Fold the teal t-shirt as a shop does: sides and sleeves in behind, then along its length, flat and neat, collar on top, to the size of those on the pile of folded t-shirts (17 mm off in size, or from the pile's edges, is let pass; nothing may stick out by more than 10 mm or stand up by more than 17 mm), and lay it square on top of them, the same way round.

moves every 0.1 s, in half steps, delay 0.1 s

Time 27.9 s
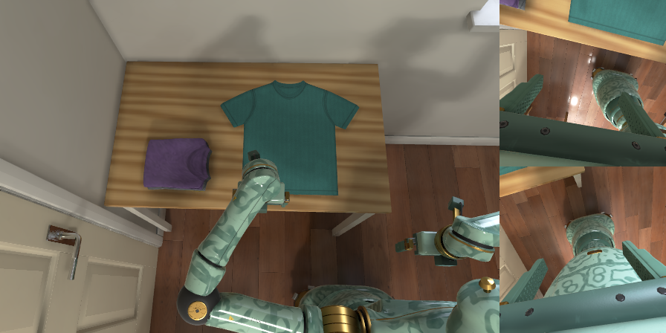C572 R599731273500600501600500496110e669682288 L500743303500600500600500496110e467706242

hold
B501500502
B504501508
R500500500 L500500500 B508502516
B511503524
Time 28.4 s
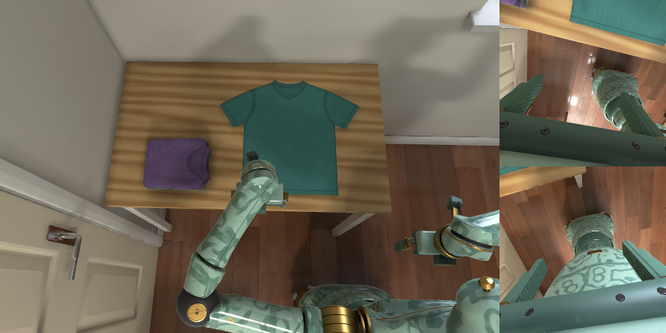C572 R598731273500600501600501498110e668682289 L499743302500600500600500498110e466706241

B514504532
B518505539
B521505545
B523506549
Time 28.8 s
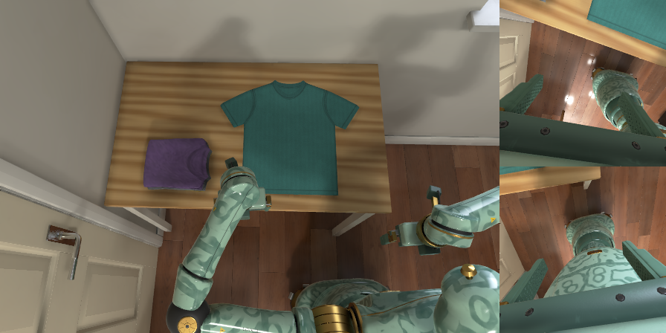C572 R589731279500600501600500508110e659682301 L487743298500600500600500508110e462706235

B525507553
B526508557
B527508559
B527508559
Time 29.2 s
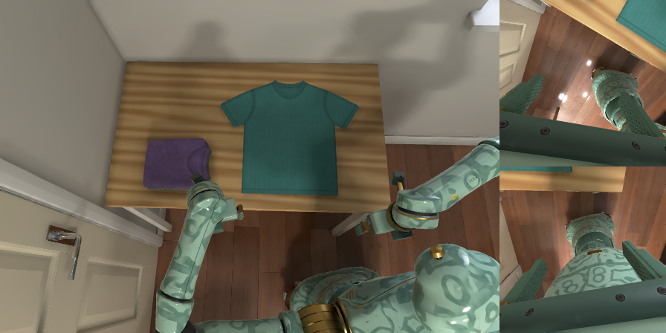C572 R573731287500600500597500524110e639682319 L470743289500600499597500524110e455706223

B527507558
L501498499 B526507556
B525507554
B523507550
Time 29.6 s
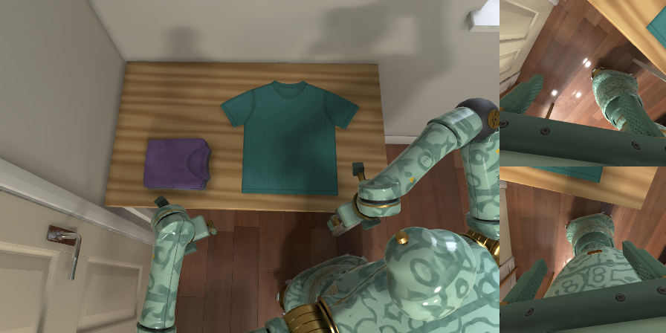C572 R555731293499600500591500541110e615682336 L453743276500600499591500541110e450707209

B521506545
B518505538
B515504532
B511503524
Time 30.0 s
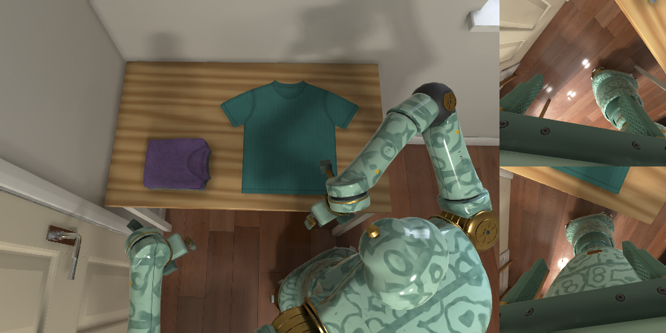C572 R541731295500600500585500552110e594682345 L442743265500600499585500552110e448706197

B508501517
B504501509
hold
hold
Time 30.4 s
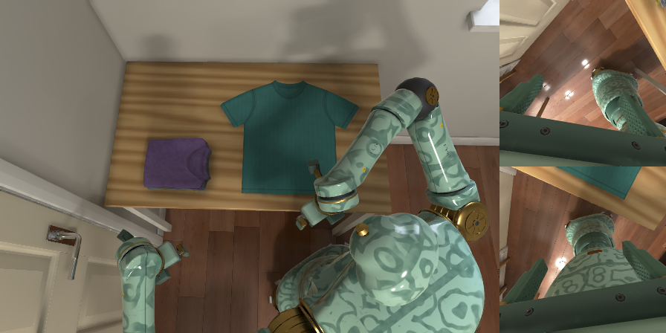C572 R537731295499600500583500556110e585682348 L439743261500600499583500556110e448706192

hold
hold
R503500503 L503500503
R508500514500502500500 L515500513500502500500
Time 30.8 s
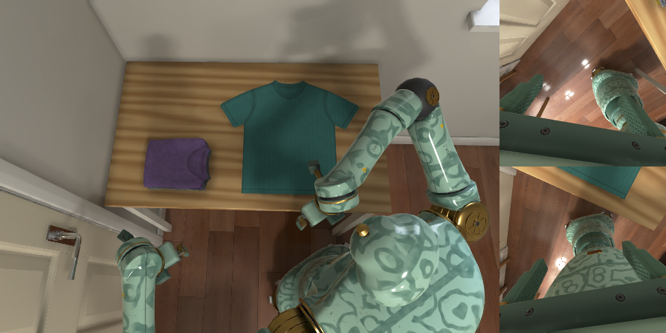C572 R537731295499600500583500556110e585682348 L439743261500600499583500556110e448706192

R516502529500504500496 L527500526500504500496e494490522
R526504542503506500500 L538500538500506500500e491490531
R530506549503506500497 L545502545500508500497e490486536
R531508556503508500500 L551504548500508500500e493474542
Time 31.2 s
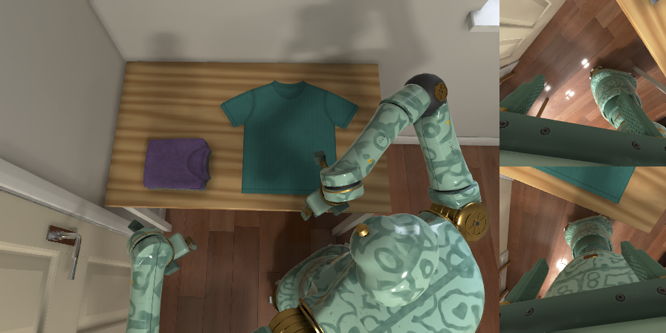C572 R541732302499600501585500553103e590683352 L446743267500600499585501553103e447705197

R532510560501510499496 L556506551501508499496
R535510566503510500500 L563506556503510500500
R537512569503510500496 L566508559503510500496
R539512571503510500500 L570508560501510499500
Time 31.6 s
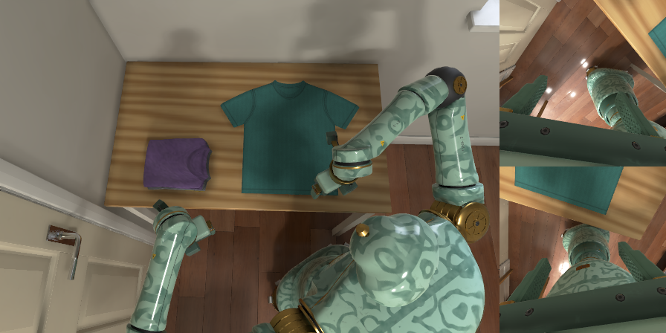C572 R548734315499600503588500547095e603685357 L458745279500600499588501547095e445699207

R539514573503510500496 L570508560500510500496
R539516576503510500500 L573510560500512500500
R537516578503510500496 L574510559501512499496
R536516576501510499500 L576512558501512499500
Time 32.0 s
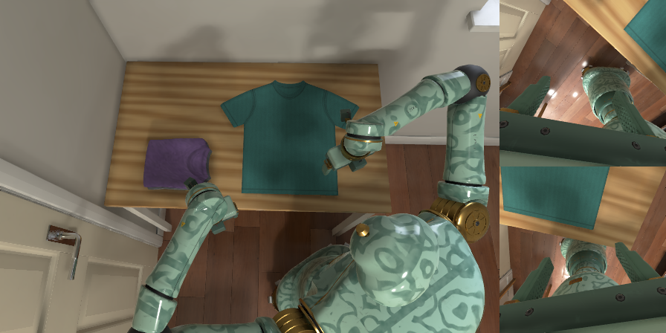C572 R556737331499600504592499540087e619689361 L473747292499600499592501540087e446692223

R537516575501512499496 L576512555501510499496
R536518573503512500500 L575512553501510499500
R533518570503510500497 L572512548501510499497
R529518569503510500500 L569512542503510500500
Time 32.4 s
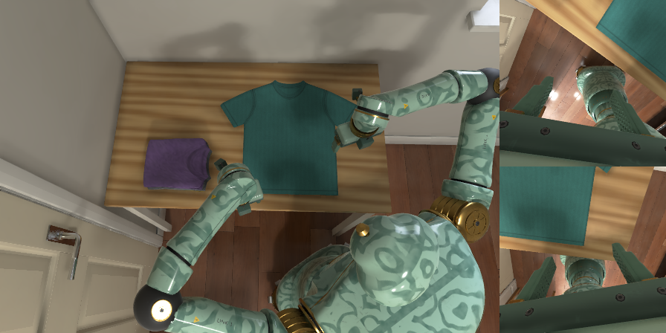C572 R564741348500600504595499532080e632693362 L489750303500600499595500532080e450688241

R526520566503510500496 L568512538503510500496
R525522562500510500500 L568514532501510499500
R523524563500510500496 L568516529501510499496
R522528564500510500500 L571522529501510499500
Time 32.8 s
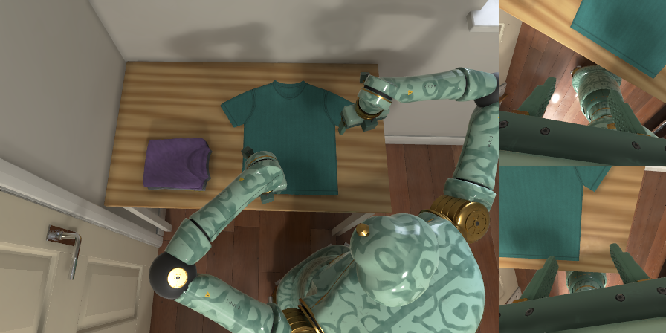C572 R569746362500600504597499525072e640698361 L503753311500600500597500525072e457687255

R523532566500510500496 L573526528500510500496
R523536566500510500500 L576528528500510500500
R523538566500510500496 L578530525501510499496
R523540566500512500500 L578532525501512499500
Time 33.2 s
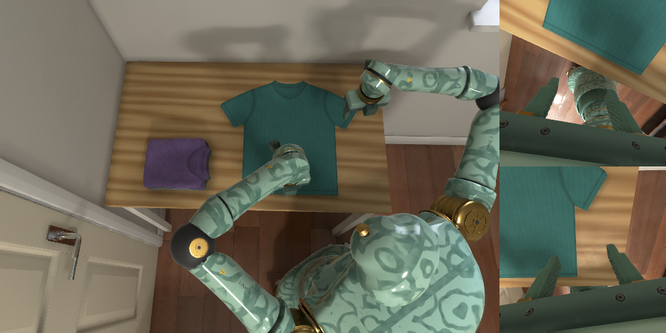C572 R574754376500600504598499518064e644702361 L519759317500600499598500518064e466688269

R522542567500512500496 L578534525501512499496
R521544566501510501500 L577534524500510500500
R521544563500510500497 L576534522500510500497
R519542559499510501500 L573534519501510499500
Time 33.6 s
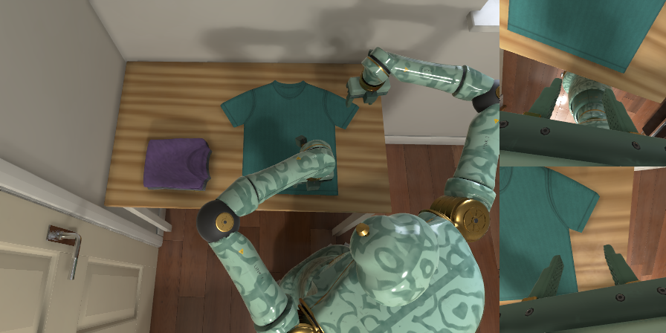C572 R579763391500600503600499510057e645707362 L536766323500600499600500510057e477692282

R517542556499510501497 L569534518501510499497
R514540553500508500500 L565532516501508499500
R513538549500508500500 L559530516503508500500
R513534543500508500500 L552526512503508500500
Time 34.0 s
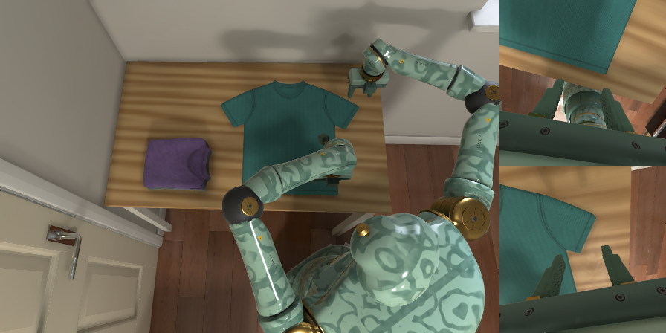C572 R582772403500600501600500503054e643711364 L550774327500600499600500503054e490697291

R510530537500506500496 L546524509500506500496
R508524529500504500500 L538520505500504500500
R505518523501504501500 L531516504501504499500
R502510511 L517508501
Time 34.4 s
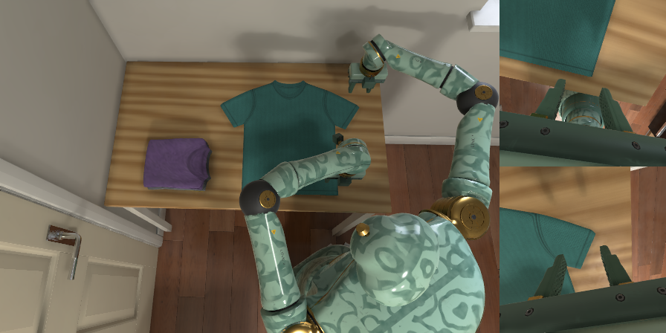C572 R584779411500600500600500498050e640714365 L560779329500600500600500498050e499702295

L506502500
R500498500500500500500
hold
hold
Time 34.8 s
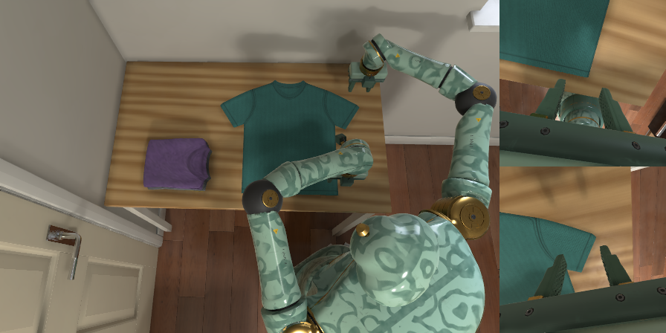C572 R585780412500600500600500498050e639715365 L561779329500600500600500498050e501703296

hold
hold
R500498497
R500496497 L500498497
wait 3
R501518499 L501518499500500503500
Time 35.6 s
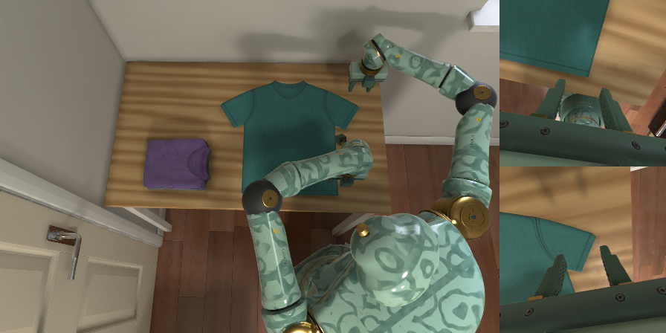C572 R585779412500600500600500498050e639715365 L561779329500600500600500498050e500702296

R504538496500500503500 L503538497
R507554496500500506500 L506552497500500503500
R509558497500500506500 L506558497501500504500
R507560496500500506500 L506560495500500506500
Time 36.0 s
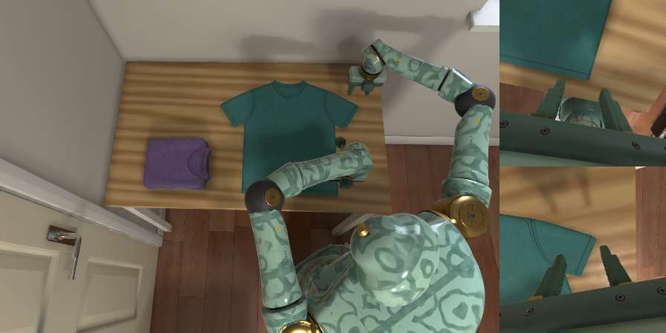C572 R585786411498600500600502498050e640719365 L562786329499600500600501498050e502706297

R507558496 L504558496
R506550497500500503500 L504550496500500503500e505546506
R503540497 L503542497e498552504
R501530499501500501500 L501532499501500501500e496544501
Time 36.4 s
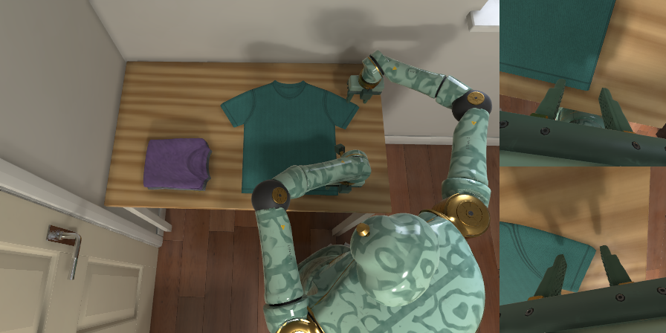C572 R587799411495600499600505498050e641725365 L563799328496600499600504497050e506715299

R501522499 L499524499e497534500
R501516499 L499518499e497528500
R500516497 L499514499e497526500
R499512499 L500510500
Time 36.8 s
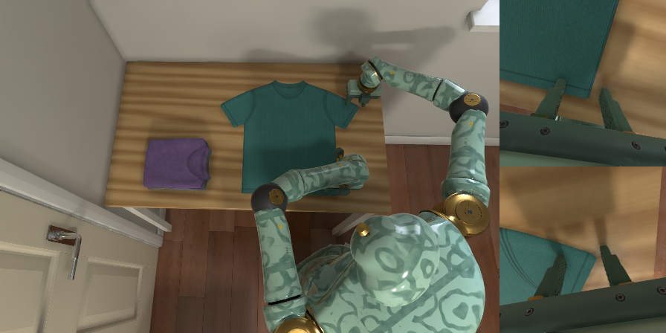C572 R587805411495600500600505498050e641727365 L563805328495600500600505497050e505723299

R500506500 L500506500
L500504500
hold
hold
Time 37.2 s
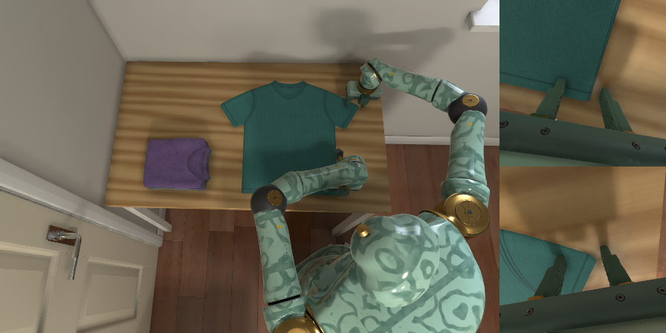C572 R587806411495600500600505498050e641728365 L563806328495600500600505497050e505725299

hold
L500502500
R500504500 L500504500
L500506500
R499504499 L500506500
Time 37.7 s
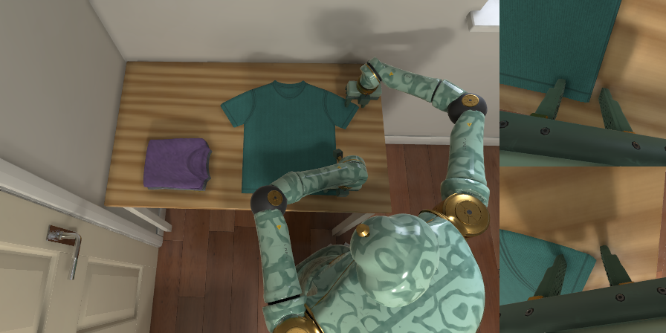C572 R587806411495600500600505498050e640728365 L563807328495600500600505497050e505726299

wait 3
R499504499499500501493 L497504500501500501494
R497504500
R494504500500500503492 L494502500499500501492
R492504500 L492504500
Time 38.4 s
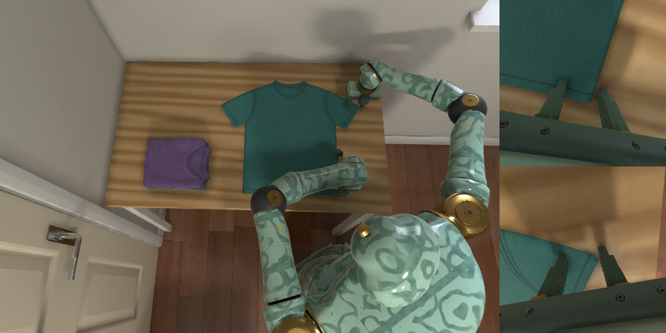C572 R587806411495600500600505497044e640728365 L563807328495600501600505497044e505726299

R490504498500500500490 L492504500500500500492
R490504498 L492502500
R496504498500500500496 L493504501500500500495
R496504498 L494504500
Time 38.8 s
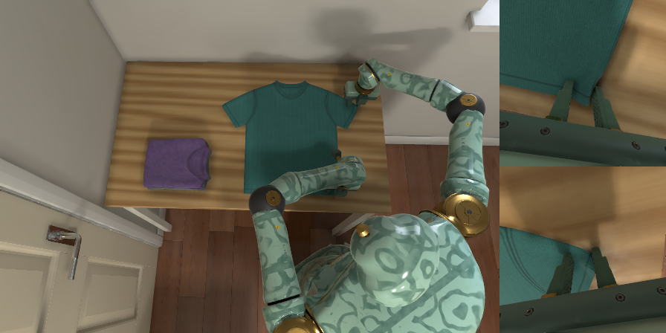C572 R585806411495600500600505497028e639728365 L561807328495600500600505497029e503726299

R496504498500500500494 L494504500500500500494
R493504498 L493504501
R496504498499500499494 L493504501500500500494
R496504498 L492504500
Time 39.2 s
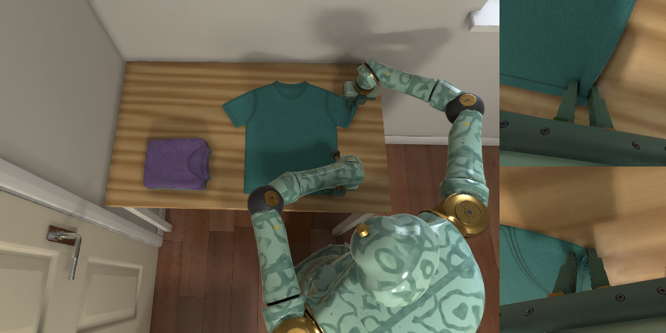C572 R584806411494600501600506497017e639728365 L560807328495600500600505497017e503726299

R496504498500500500496 L493504498500500500496
R496506498 L493504498
R496506498500500500495 L494506500
R496506498 L494506500
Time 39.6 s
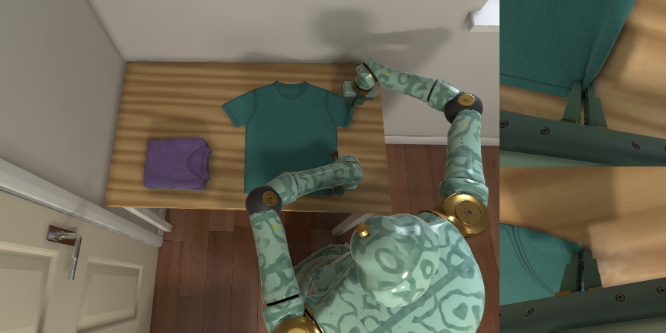C572 R583806411494600501600506497005e638728366 L559807328495600500600505497006e502725299

R496506498499500499500 L492506500500500500495
hold
R499506499
hold
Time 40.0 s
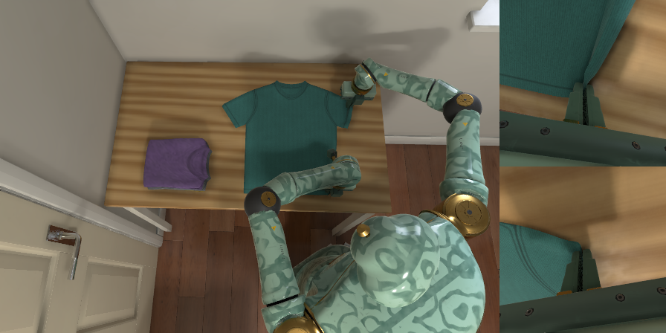C572 R582806411494600500600506497003e637728366 L558807328495600500600505497003e501725299

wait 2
R497492500 L497500500
R496478498500500503500 L497494500
R493460498 L497486500
R492448500500500506500 L500478497
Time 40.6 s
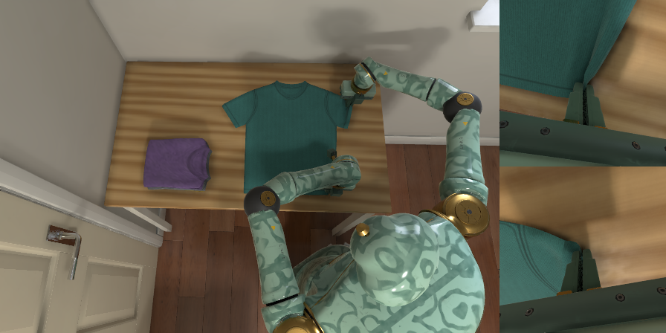C572 R582804411494600500600506497003e638728366 L558806328495600500600505497003e500725298

R489442500500500506500 L500474497
R489442500500500506500 L501474499
R489440500500500506500 L500470500
R486440500500500506500 L500466497
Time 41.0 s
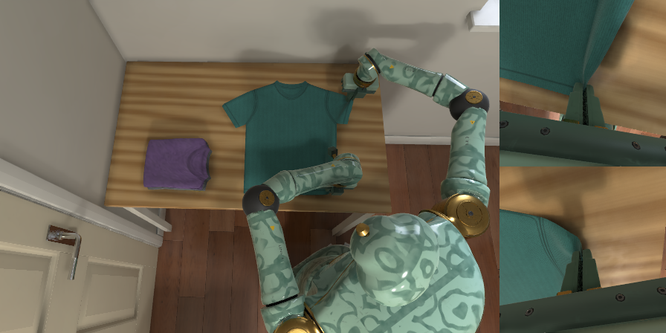C572 R579792411490599501599510497003e640723365 L558801328495600500600505497003e500721298

R482436498500500506500 L500460497500500497500
R480432497500500506500 L503458497499500496500
R480430497500500508500 L503454497499500496500
R483432497500500508500 L503452494499500496500
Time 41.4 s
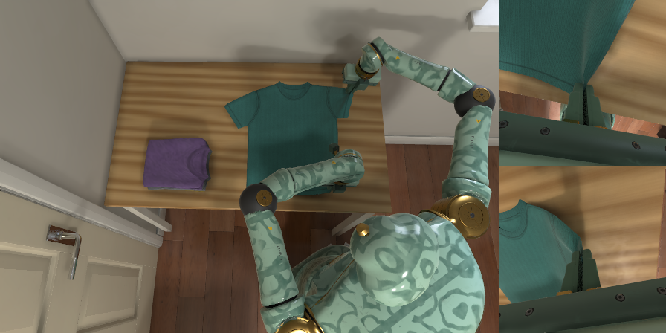C572 R576779410485599501599515497003e640718365 L558793328496600500600504497003e498716298

R486434497500500508500 L503452494500500494500
R489436497501500507500 L503452494
R493436496501500507500 L504450496500500494500
R497436494500500508500 L506450495499500493500
